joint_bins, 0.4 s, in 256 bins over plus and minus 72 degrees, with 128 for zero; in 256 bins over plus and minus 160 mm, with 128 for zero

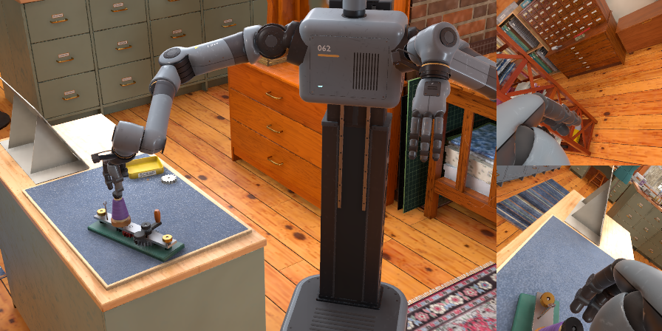R joints 18 77 -32 91 58 -107 149, 449 -592 171, 0 -1 -100, -72 -69 0, 35, tips 17 21 124, 26 72 125, 6 73 124, -13 40 66. L joints 44 64 -19 127 59 -98 53, 566 219 444, 0 1 -100, -100 0 0, 96, tips 17 13 122, 29 -106 123, 6 -107 125, -18 -107 121. Torso joints 719. Base. Camera 1977 253 1094, -85 -26 -45, -27 96 -3

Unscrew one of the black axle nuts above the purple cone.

126 128 128 128 128 130 127 88 128 129 128 128 127 128 128 128 128 128 128 128 128 128 128 128 128 128 128 255 128 128 128 128 128 128 128 128 128 128 128 128 128 128 128 128
